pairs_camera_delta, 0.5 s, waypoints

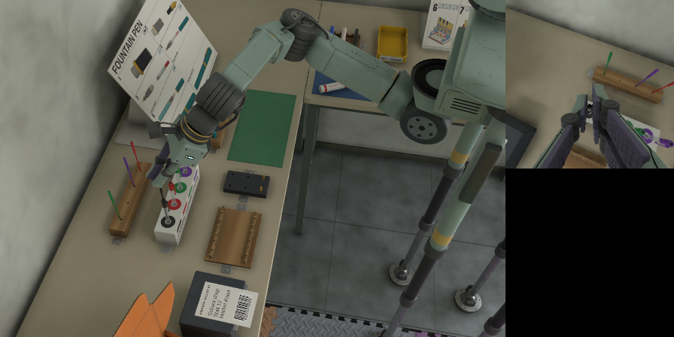R -193 19 1095, -55 60 58, -20 -77 61, 6. Camera 1865, 0 -63 -78

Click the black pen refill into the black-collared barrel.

position x=+0 y=+36 z=+45 rotation rx=+0.0 ry=+0.0 rz=-0.1 grip=-6
